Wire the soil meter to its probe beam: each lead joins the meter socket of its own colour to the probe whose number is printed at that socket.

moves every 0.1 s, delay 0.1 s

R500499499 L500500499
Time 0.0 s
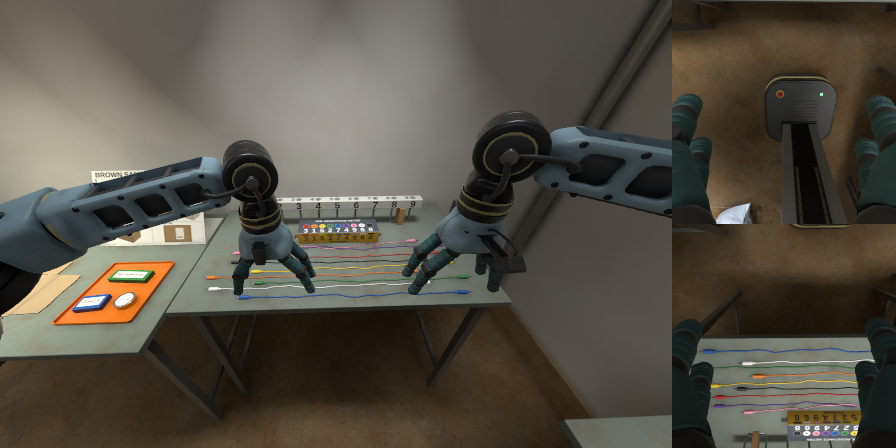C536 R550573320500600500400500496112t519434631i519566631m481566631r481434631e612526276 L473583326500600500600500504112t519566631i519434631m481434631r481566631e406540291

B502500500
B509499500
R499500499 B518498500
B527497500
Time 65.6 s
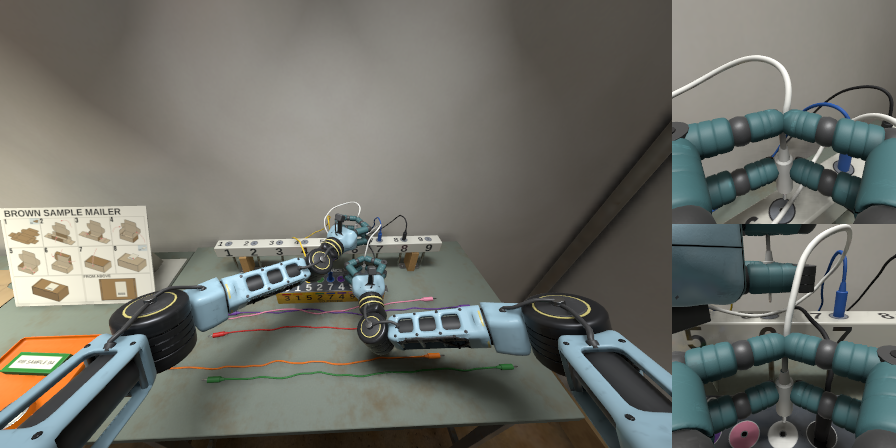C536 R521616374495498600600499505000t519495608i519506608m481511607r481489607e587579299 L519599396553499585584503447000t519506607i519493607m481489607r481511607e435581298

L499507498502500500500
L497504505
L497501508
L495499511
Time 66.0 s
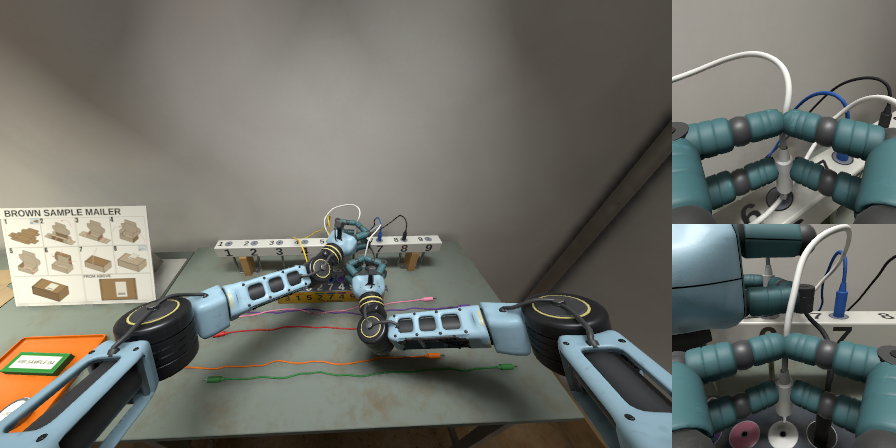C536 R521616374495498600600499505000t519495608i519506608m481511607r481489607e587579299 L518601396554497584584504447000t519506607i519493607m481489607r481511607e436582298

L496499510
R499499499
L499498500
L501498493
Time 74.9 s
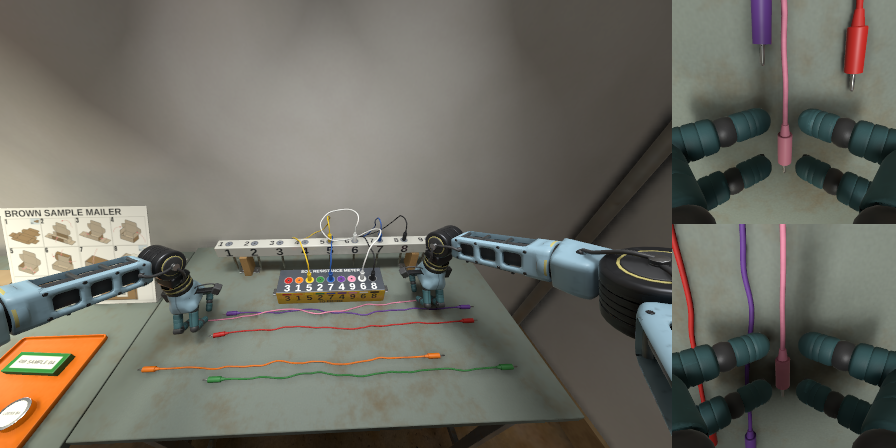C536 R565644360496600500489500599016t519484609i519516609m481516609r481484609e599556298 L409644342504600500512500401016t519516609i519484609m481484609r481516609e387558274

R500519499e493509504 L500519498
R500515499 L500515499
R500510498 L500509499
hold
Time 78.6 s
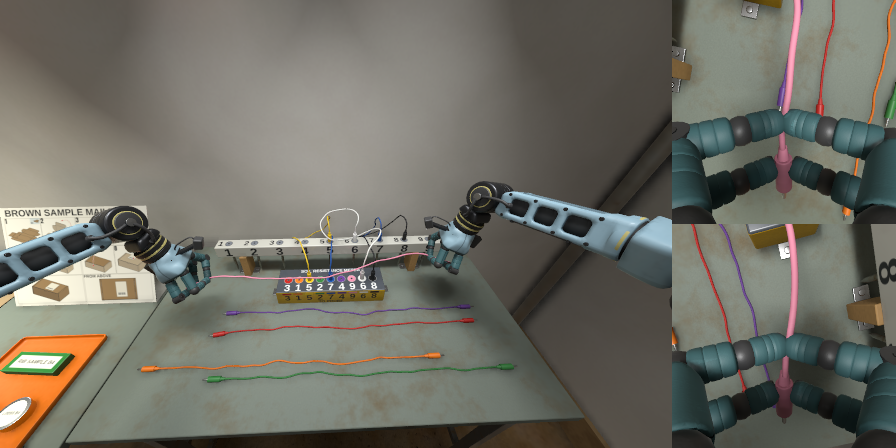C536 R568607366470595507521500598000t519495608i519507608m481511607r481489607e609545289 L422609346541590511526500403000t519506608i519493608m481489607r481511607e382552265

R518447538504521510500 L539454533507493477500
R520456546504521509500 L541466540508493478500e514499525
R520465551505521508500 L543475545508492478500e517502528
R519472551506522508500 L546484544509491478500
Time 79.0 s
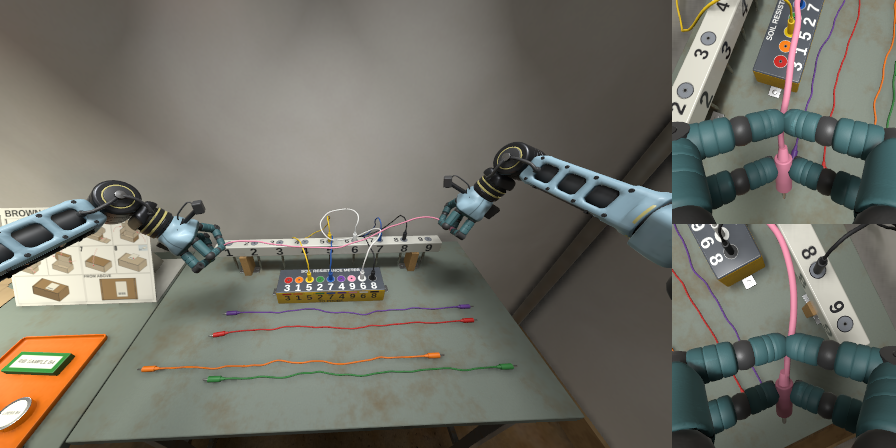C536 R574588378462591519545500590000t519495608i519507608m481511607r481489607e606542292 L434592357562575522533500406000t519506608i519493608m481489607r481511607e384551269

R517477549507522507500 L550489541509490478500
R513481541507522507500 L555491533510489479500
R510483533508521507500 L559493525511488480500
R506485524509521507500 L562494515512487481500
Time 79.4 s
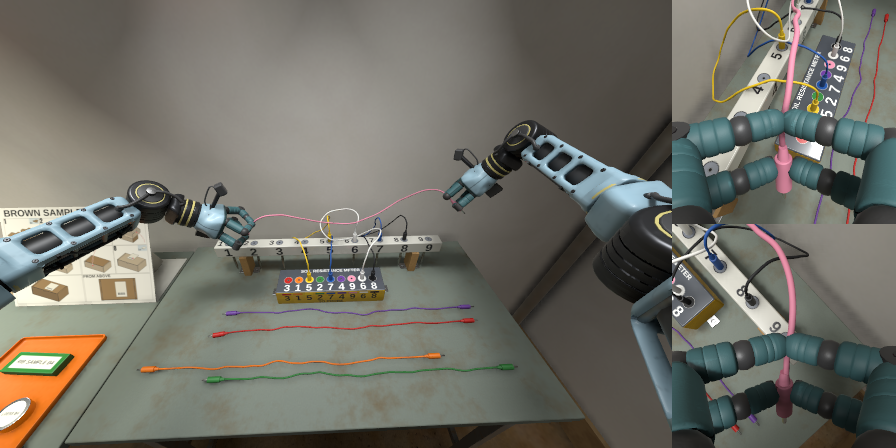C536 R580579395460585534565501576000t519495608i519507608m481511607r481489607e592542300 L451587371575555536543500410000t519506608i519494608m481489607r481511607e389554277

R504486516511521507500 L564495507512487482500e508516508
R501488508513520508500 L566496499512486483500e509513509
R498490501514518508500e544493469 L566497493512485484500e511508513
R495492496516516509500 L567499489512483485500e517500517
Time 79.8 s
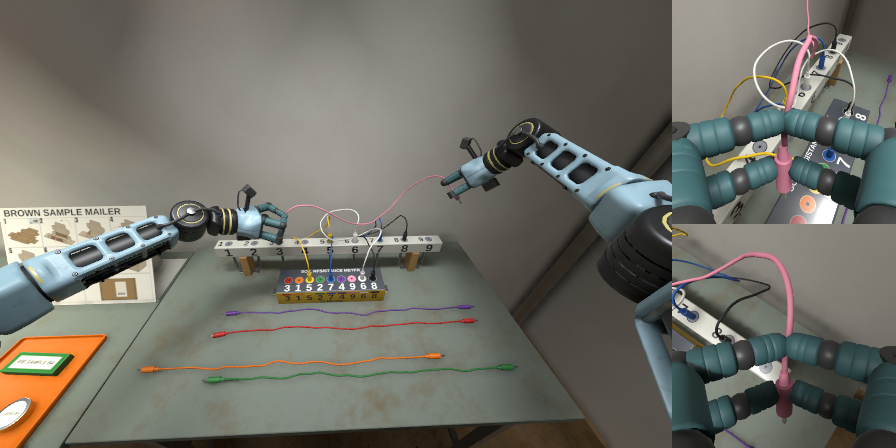C536 R582573403464576555583500555000t519495608i519507608m481511607r481489607e600540295 L475584376577531555558501418000t519506608i519494608m481489607r481511607e393559281

R492494493518513509500 L565500486512482486500e527491526
R491498491519511510500 L564506484511480489500
R491504489520508509500 L562511483511480491500
R492513489521506509500 L558521483510478493500
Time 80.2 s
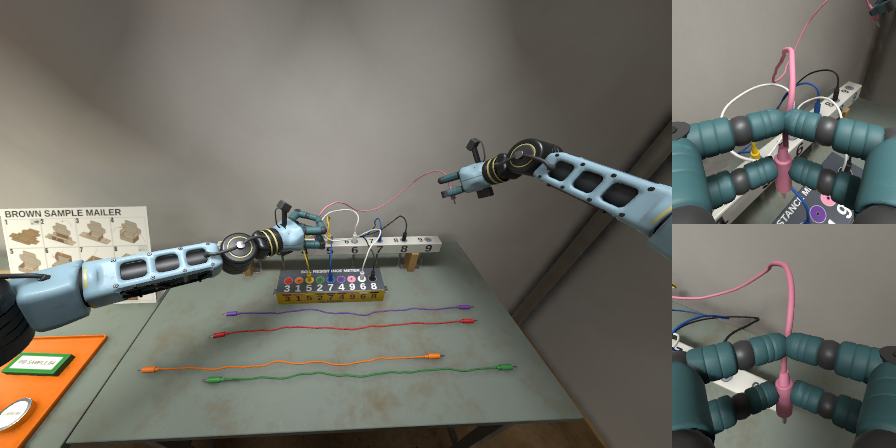C536 R580572402467559574591499541000t519496608i519507608m481511607r481489607e612541285 L497584374567511573574501433000t519506608i519494608m481489607r481511607e403556291

R492523488522503509500 L551532483509477495500
R492535489521501509500 L536543485506477497500
R491544489520499509500e502509499 L522550487505478498500
R492549492520498508500e498518507 L511553493503478499500
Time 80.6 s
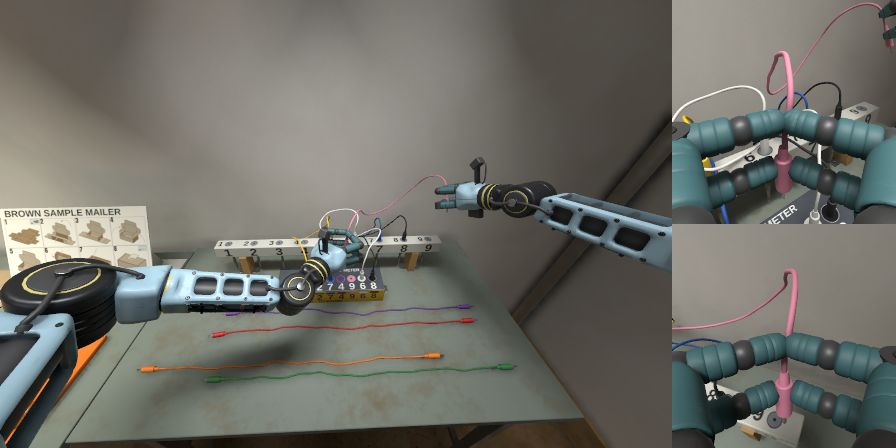C536 R578578400466538586593499537000t519496608i519507608m481511607r481489607e617544279 L511593370549501587587502451000t519506608i519494608m481489607r481511607e417563298

R493549496521498508500e496533511 L505554499502477500500
R494542499521498508500 L503546506500476501500
R495531502521496509500 L502535512498475501500
R496517502518496507500 L501521512497480501500
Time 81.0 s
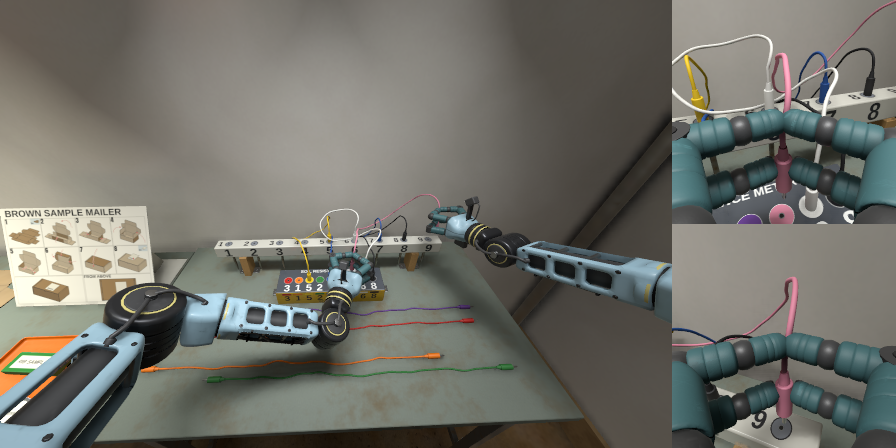C536 R576594399462514591592500539000t519496608i519507608m481511607r481489607e616553282 L514610370525498597597502475000t519506608i519494608m481489607r481511607e434578299

R495507501
R496501499505499502500
hold
R499498499
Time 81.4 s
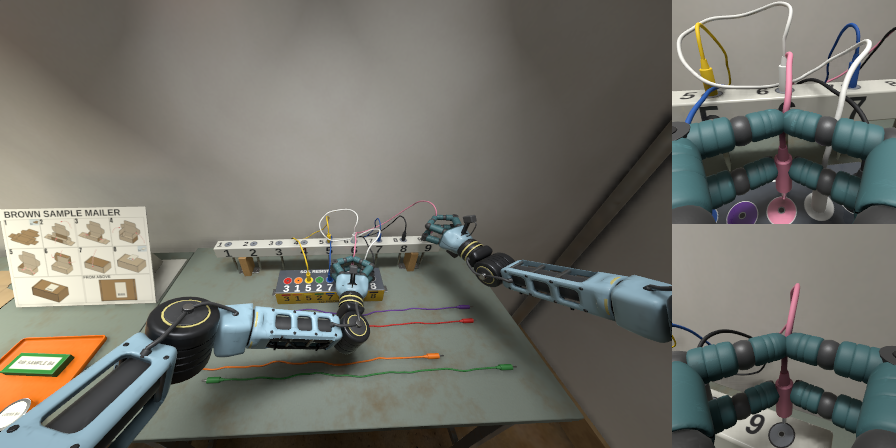C536 R574599400458497591591500542000t519496608i519507608m481511607r481489607e612559286 L513616374508501600600503492000t519506608i519494608m481489607r481511607e443583298

hold
hold
hold
hold
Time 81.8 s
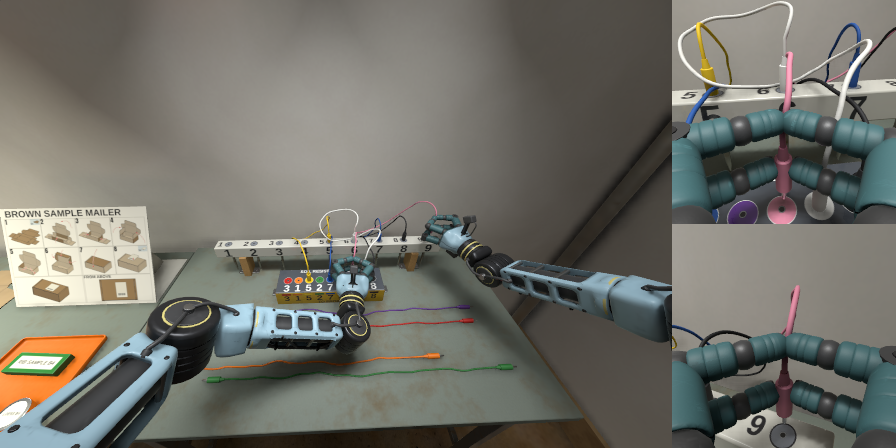C536 R574599400458497591591500542000t519496608i519507608m481511607r481489607e612560286 L514616374508501600600503492000t519506608i519494608m481489607r481511607e443583298

R498498498 L498499499
R498497498 L497499499
hold
R498498499
hold
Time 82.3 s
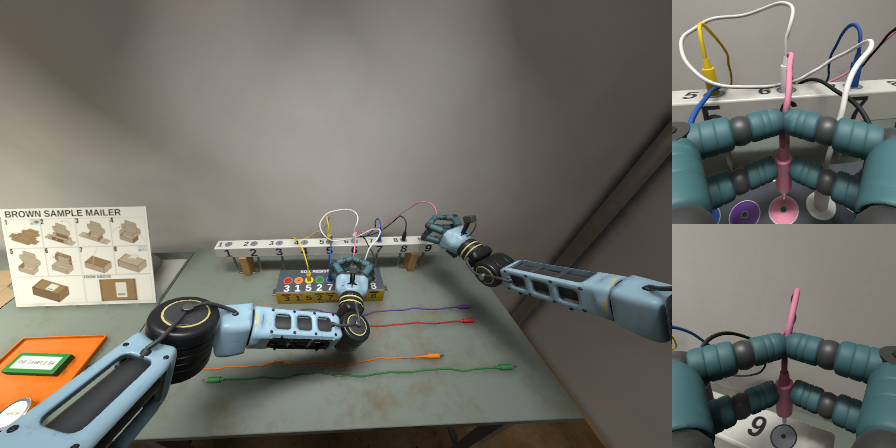C536 R574598400458497591591500542000t519496608i519507608m481511607r481489607e612559286 L513616374508501600600503492000t519506608i519494608m481489607r481511607e443583298

hold
hold
R499503498 L500503498501500500500
R499507498500500499500 L500506498502500500500
R499510498 L499509498
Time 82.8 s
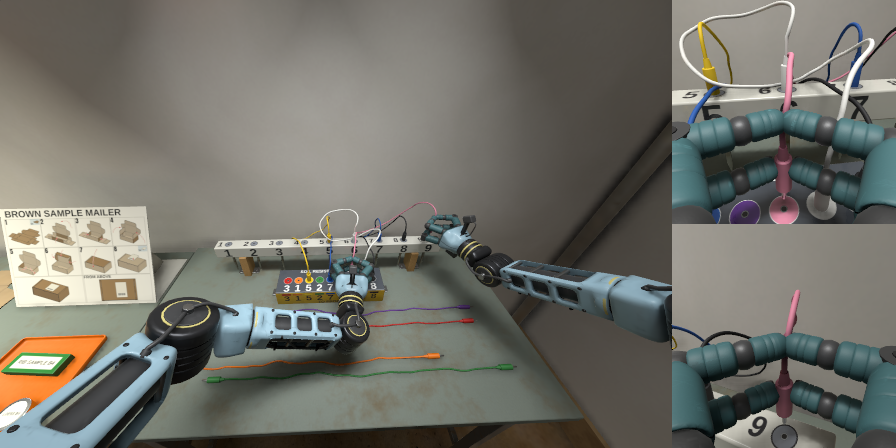C536 R574599400458497591591500542000t519496608i519507608m481511607r481489607e612560286 L513617374508500600600503492000t519506608i519494608m481489607r481511607e443583298

R499510498 L499510499502500500500
R499509498 L499510499
R499507499 L499509499
R499505499
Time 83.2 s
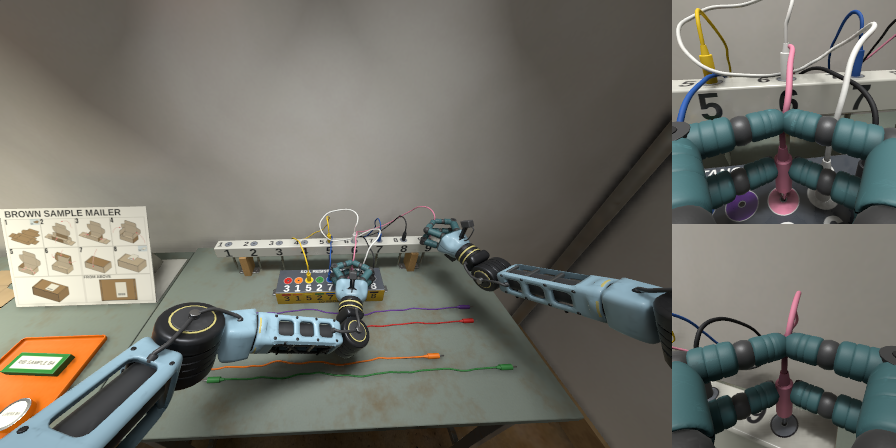C536 R574602400458497591591499542000t519496608i519507608m481511607r481489607e611561287 L513620374508498600600503492000t519506608i519494608m481489607r481511607e445585297

hold
hold
hold
hold
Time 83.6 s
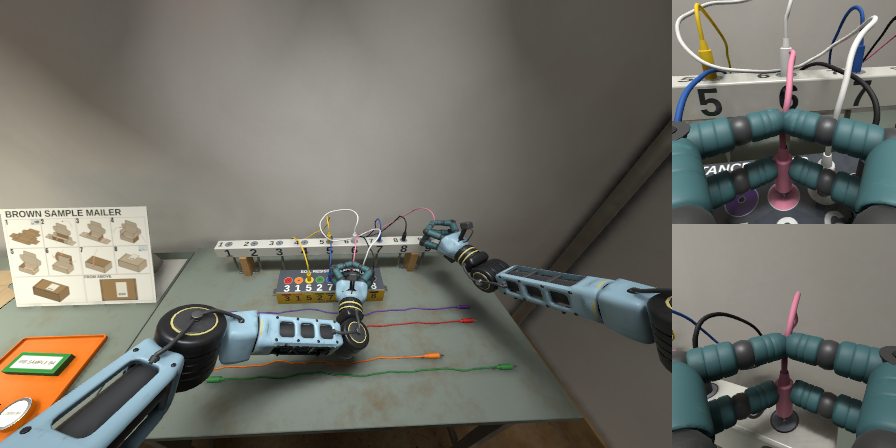C536 R574604400458497591591499542000t519496608i519507608m481511607r481489607e611562288 L513621374508498600600503492000t519506608i519494608m481489607r481511607e445586297

hold
L499500499
Rt500509492i500485488m500487490r500513490 Lt500490492i500514488m500513490r500487490
R499503499t500511491i500483485m500485488r500515488 L499503499t500489491i500516486m500515488r500485488
R499506499 L499507499i500516485m500515487
R499509499r500515488 L499510500
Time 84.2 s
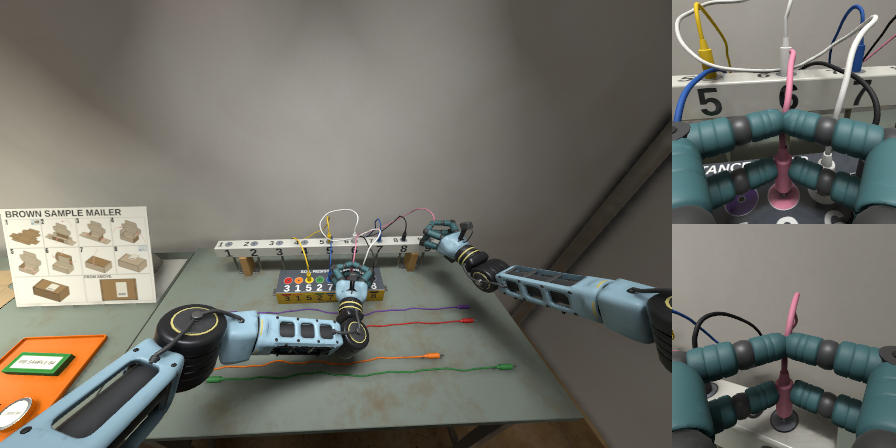C536 R574604400458497591591499542000t519496608i519507608m481511607r481490607e611562288 L513621374508498600600503492000t519505608i519494608m481489607r481510607e445586297

R499510500 L499511500
R499512501 L499512501
R499513501 L499512501
R499511501 L499510501
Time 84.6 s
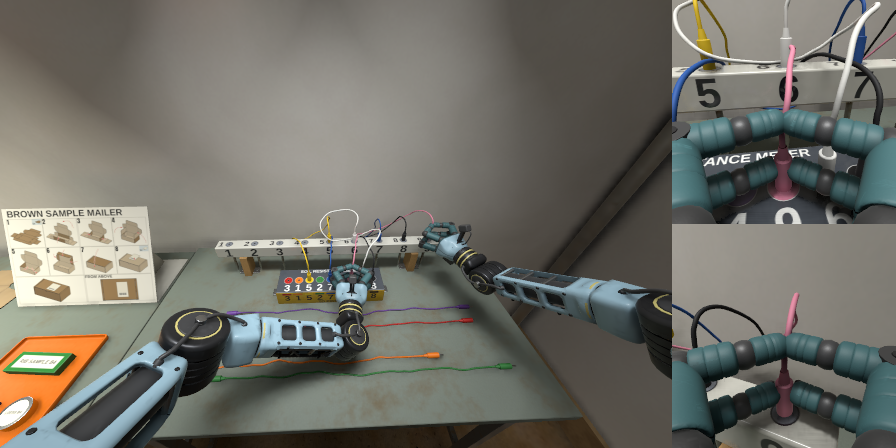C536 R574606401458497591591499542000t519496608i519507608m481511607r481490607e609564290 L513624375507498600600503493000t519505608i519494608m481489607r481510607e447588297

R500510501499500500500 L499510501
Rm500484487
hold
hold
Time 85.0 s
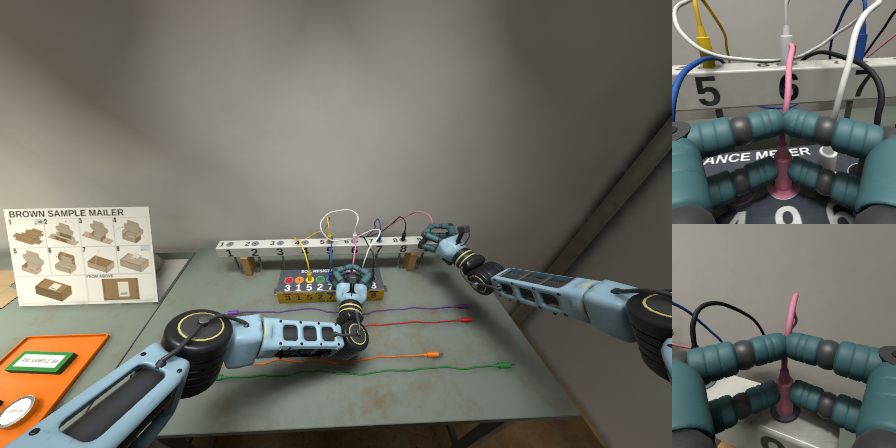C536 R574606402458497591591499542000t519496608i519507608m481511607r481490607e609564292 L514624376508498600600503493000t519505608i519494608m481489607r481510607e448588298

R499504500t500509492i500485487m500486489r500514489 L499504500t500491492i500514487m500514489r500487489
R499500499500500500500t500501496i500494493m500493494r500507495 L499499499501499500500t500498496i500506494m500507495r500494495
R499499498t500492500i500505499m500502500r500498500 L499498498t500507500i500494500m500498500r500503500
R500498497t500489501i500509501m500505502r500494502 L499498497t500510501i500490501m500495502r500506502
R500498494t500488503i500510502m500505502r500494502 L499498495t500511502i500489502m500495502r500506502
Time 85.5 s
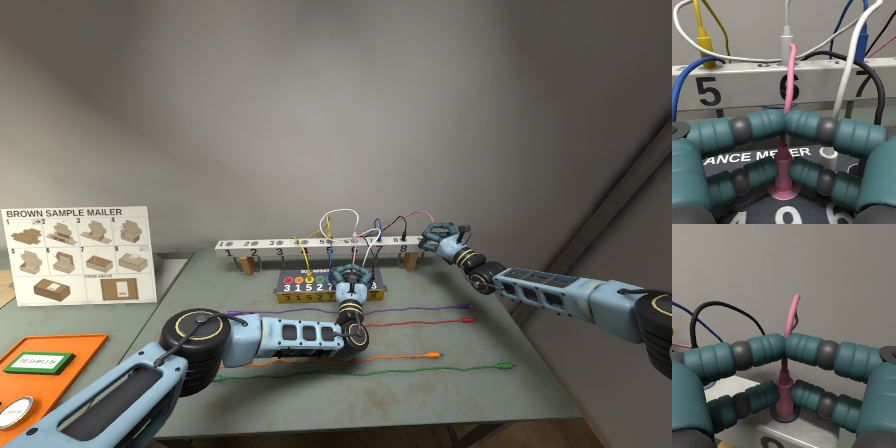C536 R574606400458497591591499542001t519492607i519509607m481512608r481488607e610563289 L513623374507498600600503493001t519509607i519492607m481488607r481512607e446587296

R502497492501501500500t500493502m500505502r500494502 L499497492501502500500t500506501m500495502r500505502
R505496486498507499500t500498501i500503501m500502501r500498501 L499496485501508500500i500497501m500498501r500502501
R508495481494512498500 L498495478500515499500t500499500
R511491476489513496500m500499500 L498488473499521499500t500499500i500501500
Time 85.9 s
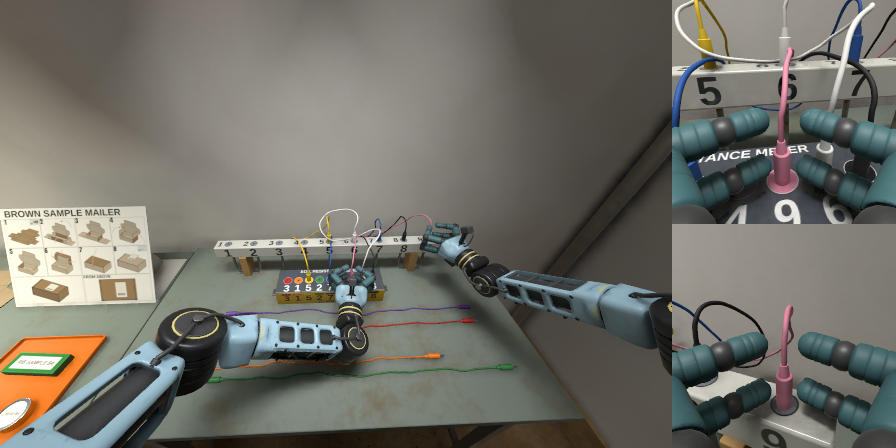C536 R575606398460498592592499540017t519483610i519516609m481517610r481483609e612563286 L513623371509498600600503491017t519517609i519483609m481483609r481517609e444587296

R511487473485509495500 L497480471498523500500
R509480473483501494500 L498468475497524501500
R507474476483494494500 L499459480496524501500
R505470479484488494500 L498453486495523502500
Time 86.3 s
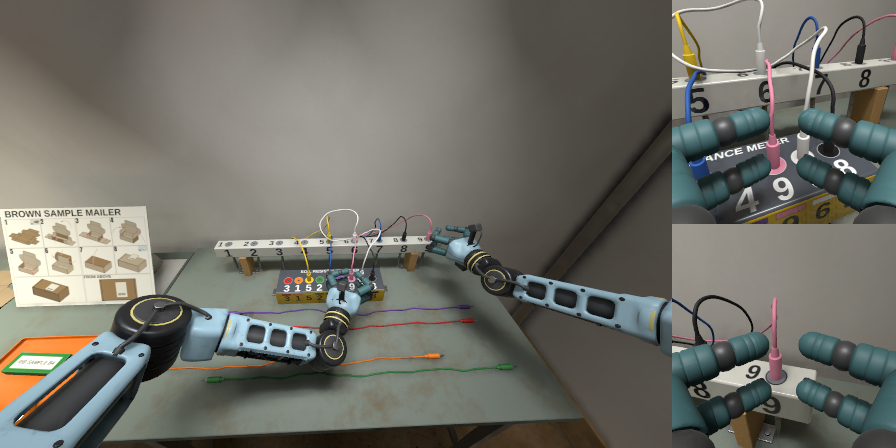C536 R580603390472514595596499528017t519484610i519517609m481516609r481483609e620558275 L514618362534500594594502466016t519516609i519484609m481483609r481517609e430580298

R503470481485485494500 L495451490494523503500
R503475481486484494500 L485455492494523504500
R503480480486484493500 L474462493493522505500
R502488480487483493500 L463472494492521506500
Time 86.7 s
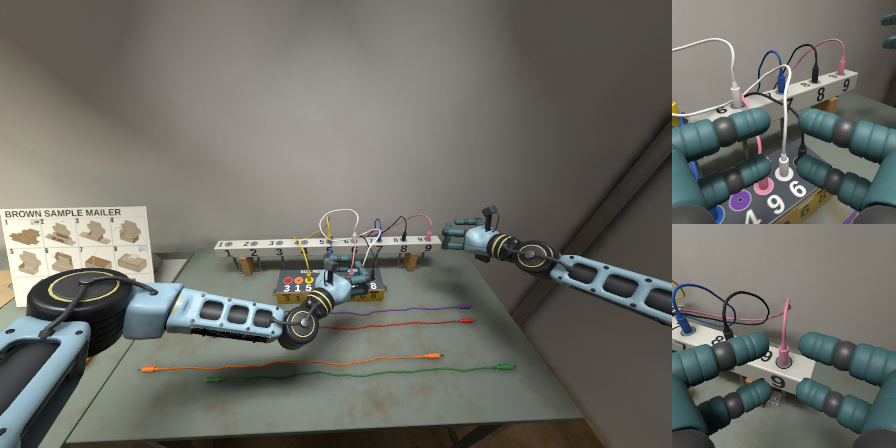C536 R581593382458535584589499545017t519484610i519517609m481516609r481484609e625554264 L512601358560509580580502440016t519516609i519484609m481483609r481517609e410560295

R500494481488482493500 L456482495491521508500
R500501483489482493500 L452490495491520509500
R499504484489482492500 L451497496490519511500
R499508484490482491500 L450502497490518513500
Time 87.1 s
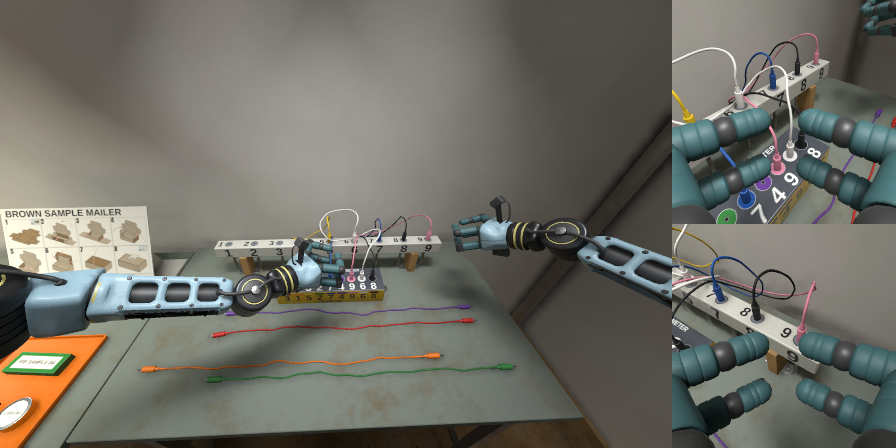C536 R582592376446549568578499562017t519484610i519517609m481516609r481484609e626554264 L498595356575522562563501423016t519516609i519484609m481483609r481517609e394554284

R499510485490483491500 L449505497490517514500
R499511485490483490500 L449507497491516515500
R499512486491483489500 L449508497491516516500
R499513486491483489500 L450510497492515517500
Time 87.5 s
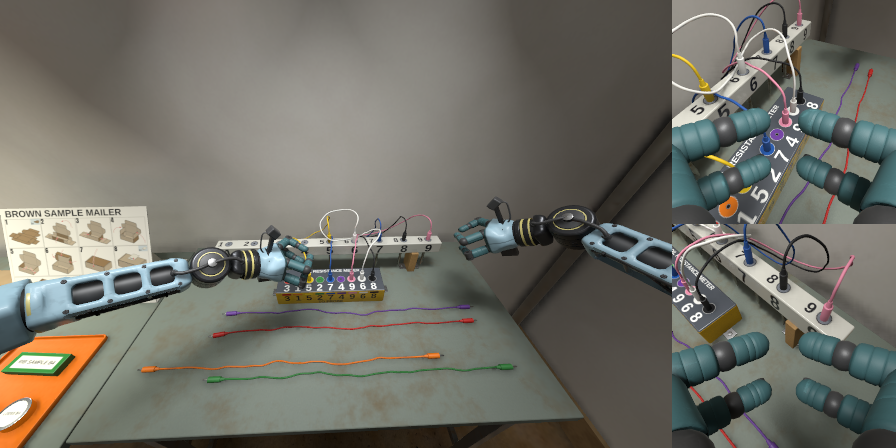C536 R582596371440563550564499577017t519484610i519517609m481516609r481484609e624553268 L482597354581540544547501412016t519516609i519484609m481483609r481517609e387557275

R499515486492483488500 L450511496492514518500
R499516485492483488500 L451513496493513519500
R500518485493484487500 L451514496493512520500
R501520485493484487500 L452517496493511520500
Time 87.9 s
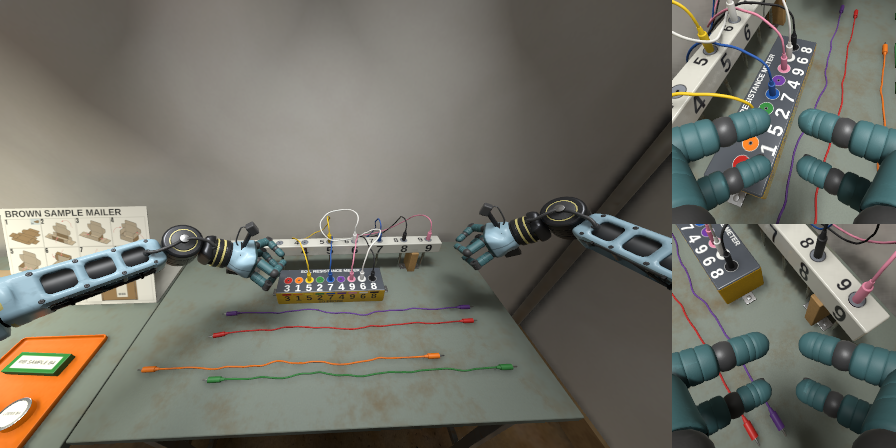C536 R582601366441573534549499587017t519484610i519517609m481516609r481484609e623553271 L468601353577557528534501406016t519516609i519484609m481483609r481517609e386556273

R502522485494484486500 L453519496494511521500
R503525486494484485500e491497514 L454523496495510521500
R504529486495485485500e491498516 L456527495496509522500
R506534487495486484500e491499515 L460533495496508523500e508493510
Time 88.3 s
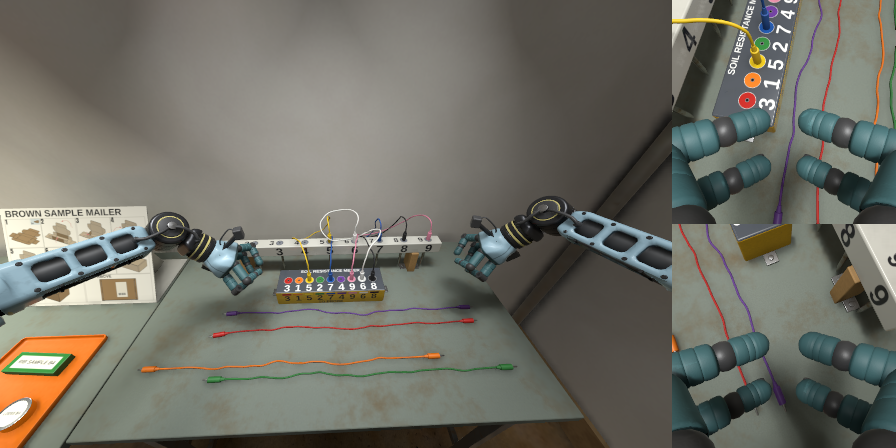C536 R583610361450585516529499596017t519484610i519517609m481516609r481484609e620552277 L450609351562577513520501402016t519516609i519484609m481483609r481517609e387554274

R507539488496486484500e491503514 L465539494496508523500
R510544489497486483500e490504515 L473543494497507523500
R510546491497487482500 L481546494497507523500
R511543493498488482500 L487544495498505524500
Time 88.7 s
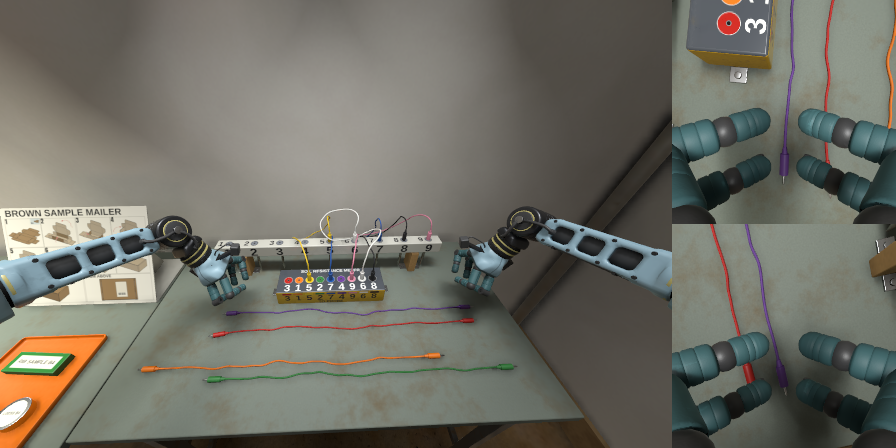C536 R585621357463593506515500599017t519484610i519517609m481516609r481484609e618552280 L439621349544590505511500401016t519516609i519484609m481483609r481517609e389552276

R509538494499489481500 L490539495499505524500
R508532495499489481500 L492532496499503524500
R506524496500490481500 L493524496499502522500
R504514497500494486500 L495515497500501516500
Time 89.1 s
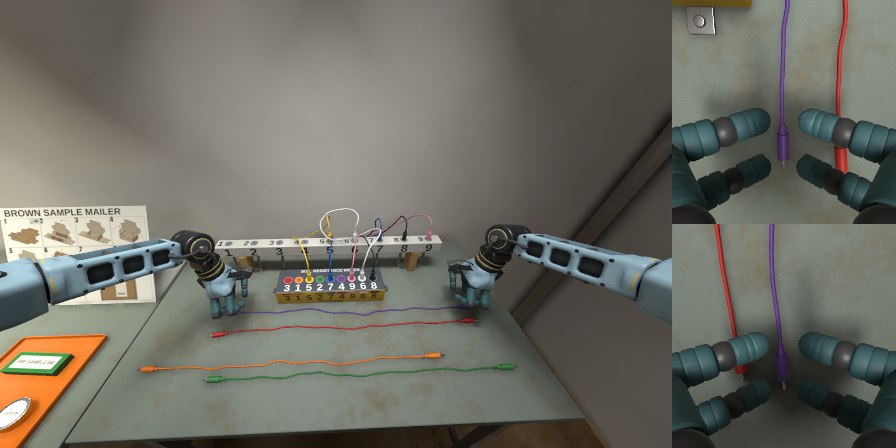C536 R589635355484599500501500600017t519484610i519517609m481516609r481484609e614554284 L434635348518598501505500400016t519516609i519484609m481483609r481517609e394553282

hold
hold
hold
hold
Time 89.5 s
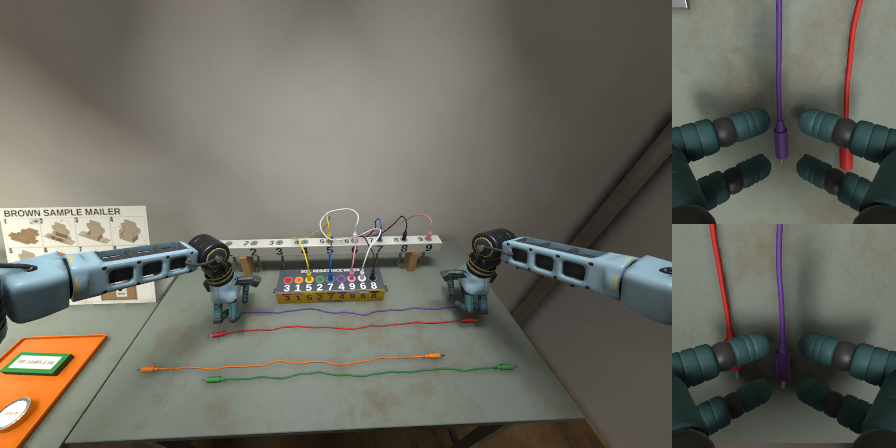C536 R591639354496600500496500600017t519484610i519517609m481516609r481484609e612554286 L433639347504600501504500400016t519516609i519484609m481483609r481517609e397552285

hold
R500500499
hold
R500501499 L501500499
R501501499
R500501499
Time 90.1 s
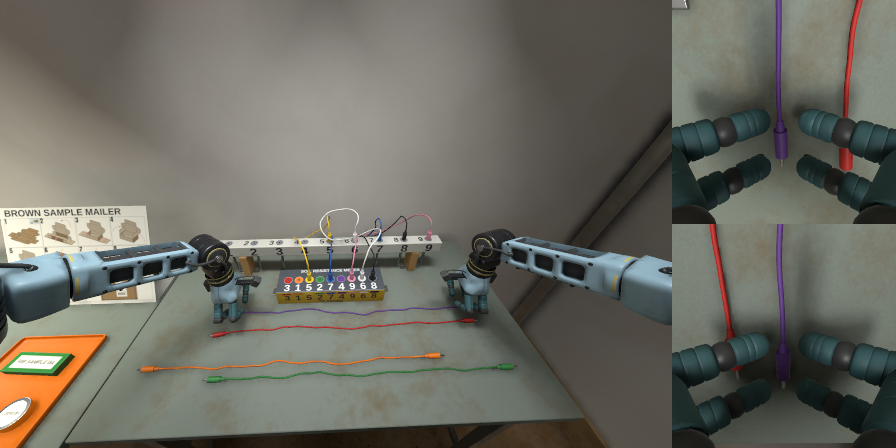C536 R591639354496600500496500600017t519484610i519517609m481516609r481484609e612554287 L433639347505600501504500400016t519516609i519484609m481483609r481517609e397552285

hold
hold
hold
R499507498500499500500 L499507501500497500500
R498514498 L498516502500495500500
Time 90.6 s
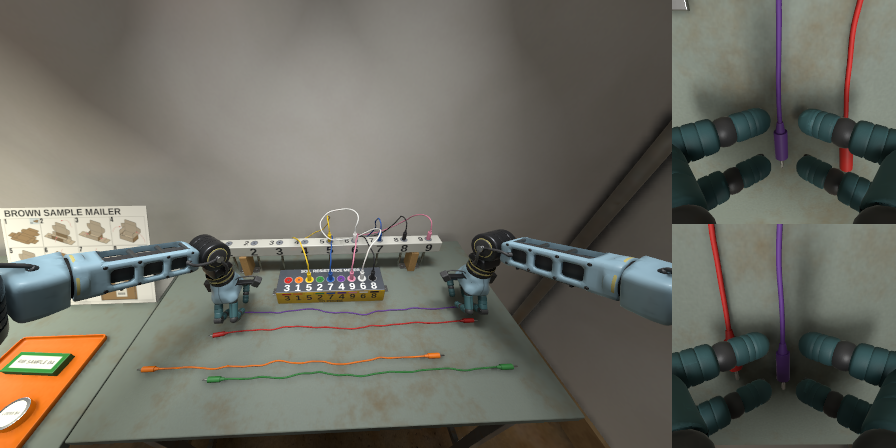C536 R591640355496600500495500600017t519484610i519517609m481516609r481484609e612554287 L433640347505600501505500400016t519516609i519484609m481483609r481517609e397552286

R498520498 L498521502500495500500
R499520499 L498522501
R500519498 L499519500
R500515498 L500516499
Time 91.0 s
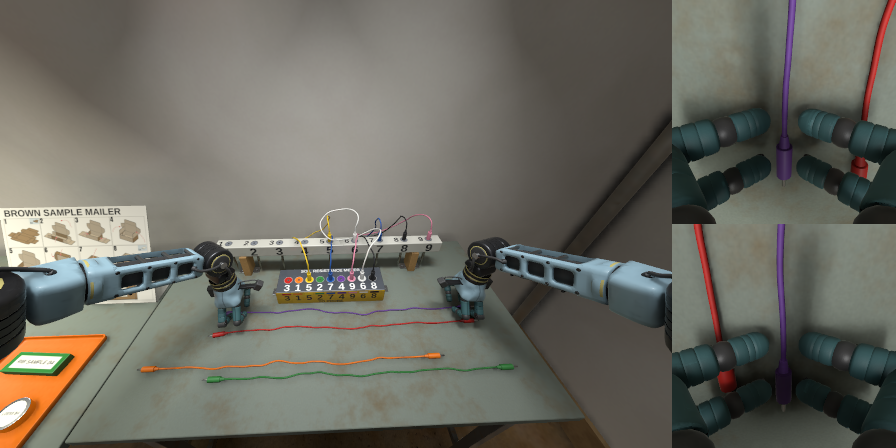C536 R590647354496600499495501600017t519484610i519517609m481516609r481484609e611557288 L433647348504600500510500400016t519516609i519484609m481483609r481517609e399556287

R500510498 L500510499
hold
Rt500506500i500495500m500496501r500504501 Lt500495500i500505500m500504501r500496501
Rt500505500
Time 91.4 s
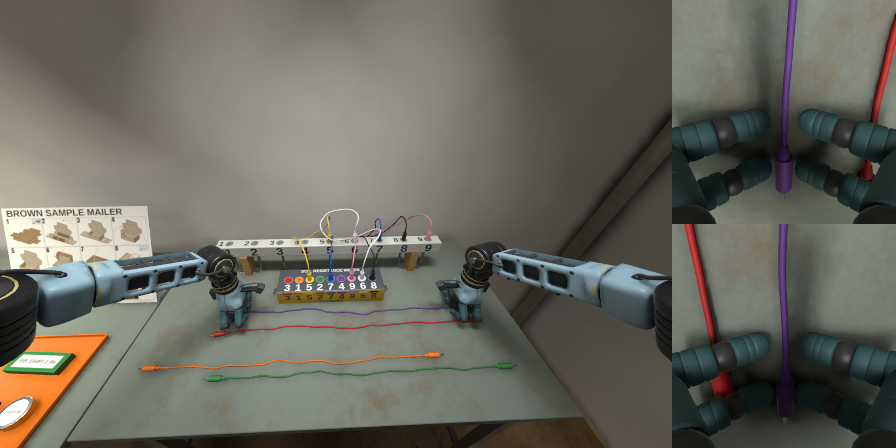C536 R590649355496600500495500600016t519484609i519516609m481515608r481485608e610558290 L433649349504600501509501400015t519516609i519484609m481484608r481515607e400557289

Rt500505500i500495500 Lt500495500i500505500
Rt500505500i500495500m500501501r500499501 L500505499t500496501i500504501m500501502r500502502
Rt500505500i500495500 Lt500496501i500504501m500498502
R500505499500499501500t500505500i500495500 Lt500496501i500504501
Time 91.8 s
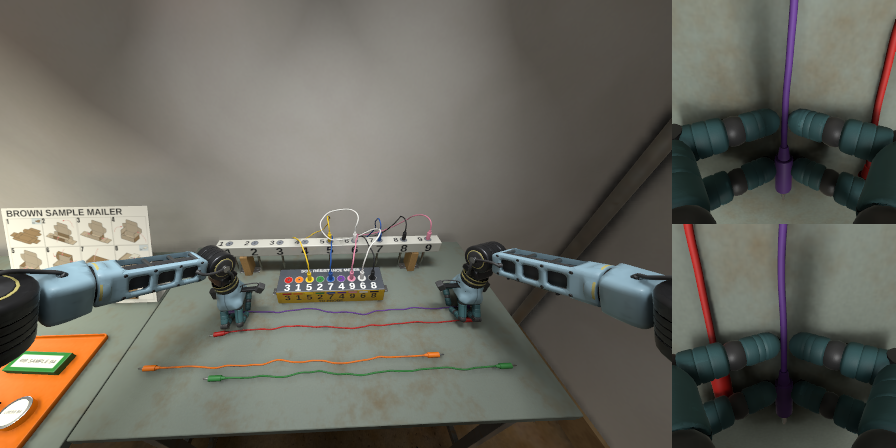C536 R590649355496600500495500600003t519491609i519510609m481512607r481487607e610558290 L433649349504600501509501400003t519509609i519490609m481487607r481513607e400557289

Rt500505501i500495501m500502502 Lt500495500i500505500
Rt500505500 Lt500495500
Rt500501498i500497498m500498500r500501500 Lt500499500i500501500m500499502r500501502
Rt500505495i500491493m500492496r500508496 Lt500497497i500506496m500505498r500496498
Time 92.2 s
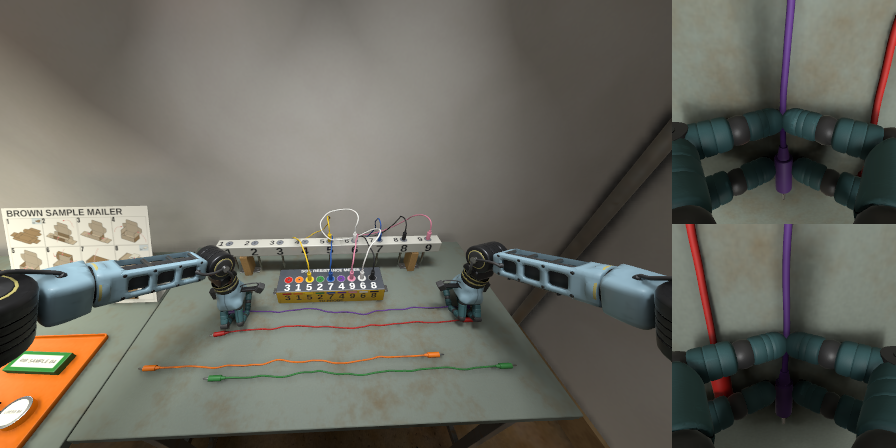C536 R590649355495600500494499600000t519495610i519508610m481513608r481487608e610558290 L433649349505600501509501400000t519506609i519492609m481487607r481513607e400557289

Rt500508493i500487489m500487492r500512492 Lt500494495i500511492m500510495r500490495
R500504499t500509493i500486489m500487492r500513492 Lt500491493i500514489m500513492r500487492
R500500499r500512493 L500500498
R500493499i500487490m500489493 L500494499r500489493
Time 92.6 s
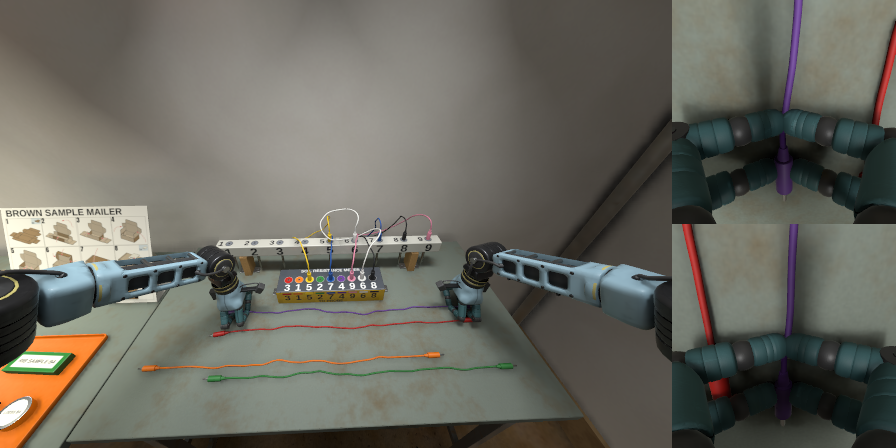C536 R590649355496600500494499600000t519495608i519507608m481510606r481489606e610558290 L433649349504600501509501400000t519506608i519493608m481489606r481511606e400557289

R500485499 L500485499
R499476498 L500476499
R498471498 L501472497e497485497
R497472497 L502473498
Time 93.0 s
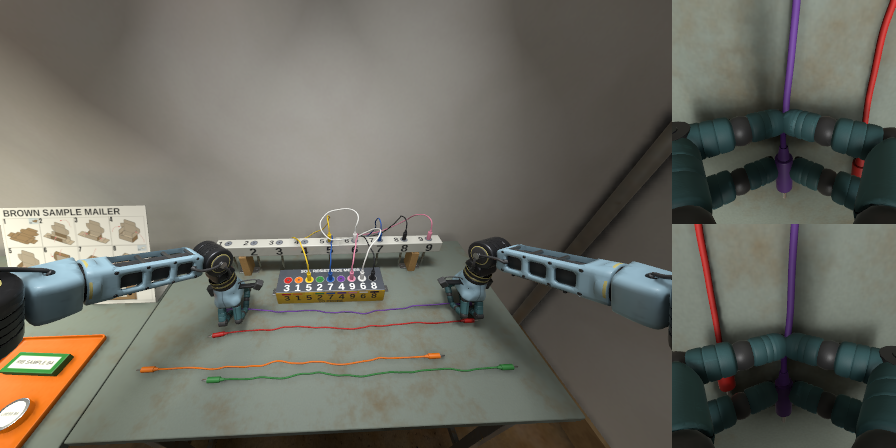C536 R590644354496600500494500600000t519495608i519507608m481510607r481489607e612556287 L433644348504600501509500400000t519505608i519494608m481489607r481511607e398555286

R498479499 L502479499
R499488499 L501488500
hold
hold
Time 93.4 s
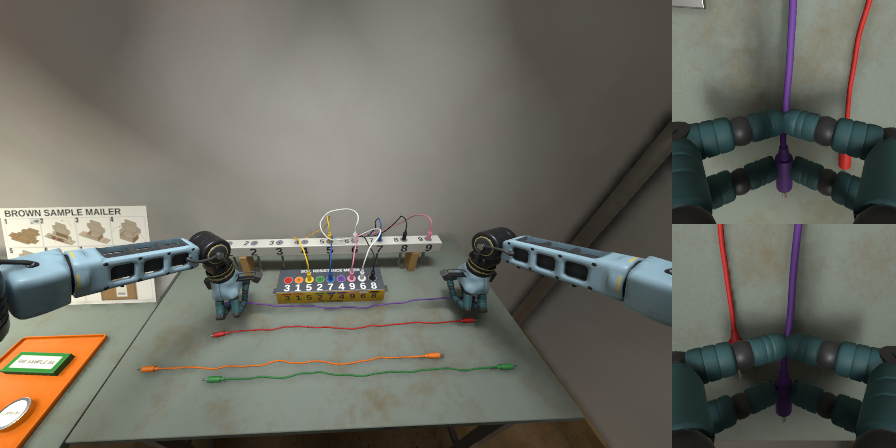C536 R590638354495600500494500600000t519495608i519507608m481510607r481489607e613554286 L433638348504600501509500400000t519505608i519494608m481489607r481511607e397551286

hold
hold
hold
hold
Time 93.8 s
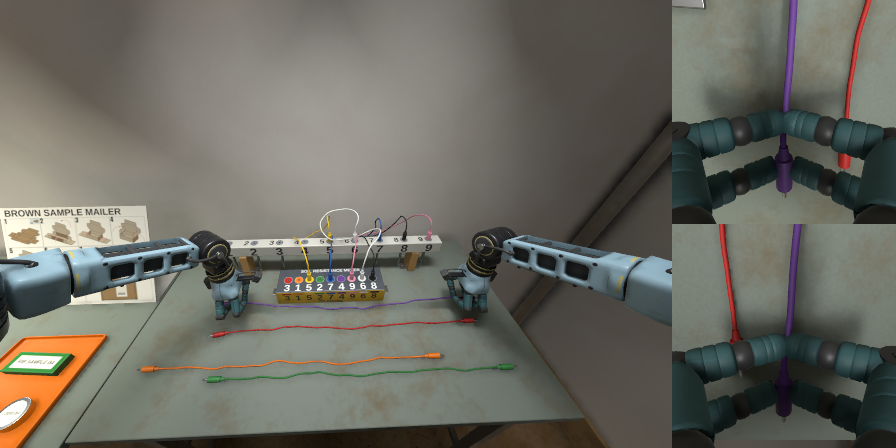C536 R590637354495600500494500600000t519495608i519507608m481510607r481489607e613554286 L433637348504600501509500400000t519505608i519494608m481489607r481511607e397551286

R499499500
hold
hold
R500499499
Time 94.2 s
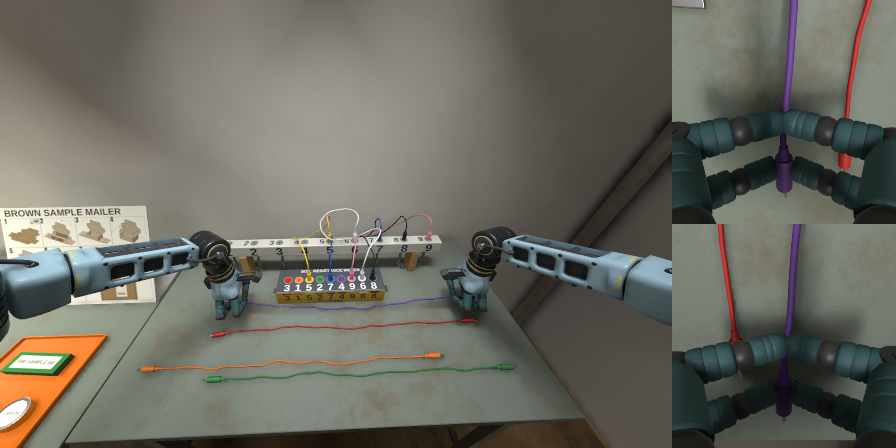C536 R589637354495600500494500600000t519495608i519507608m481510607r481489607e613554286 L433637348504600501509500400000t519505608i519494608m481489607r481511607e397551286

hold
hold
hold
R497488500500506506500e501496498 L500487501500496495500
R494475502500511512500e505494493 L500474503501492490500
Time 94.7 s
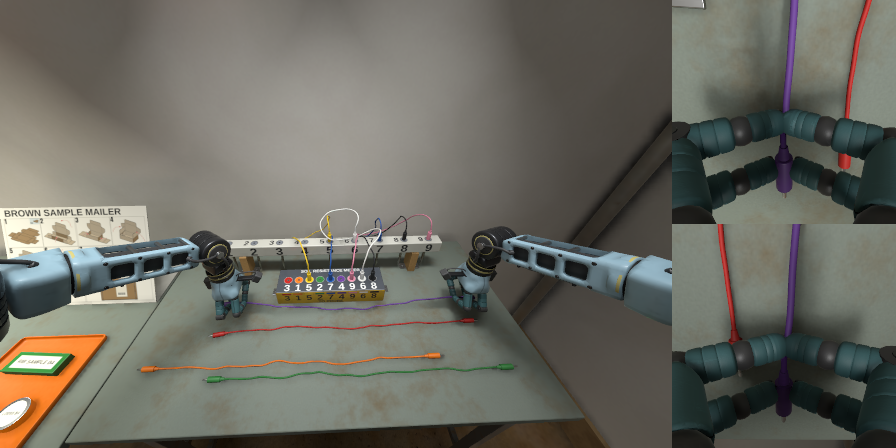C536 R589637354494600500495500600000t519495608i519507608m481510607r481489607e613553285 L433637348506600501510500401000t519505608i519494608m481489607r481511607e397551285

R491460503501514517500e508491490 L499457505502489485500
R489451503501513519500 L498447505503488484500
R487444504502512520500 L498440506504488484500
R486442505502511521500 L499438507504489484500
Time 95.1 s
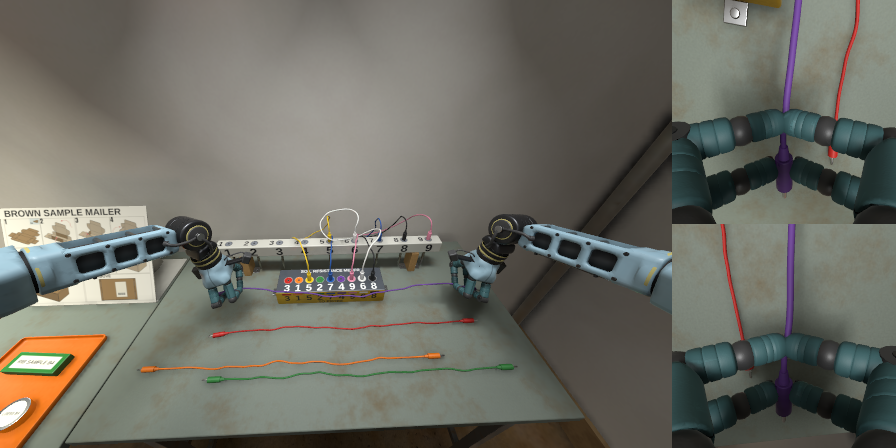C536 R586624356477597503509500600000t519495608i519507608m481510607r481489607e616551282 L434623350520598505522500402000t519505608i519494608m481489607r481511607e393549281

R485442507503511521500 L499437511505490484500
R484443510504510521500 L498438515505490483500
R483448515505510521500 L497441523505490483500e499492496
R480453519505510521500 L496445530506491483500e505492505
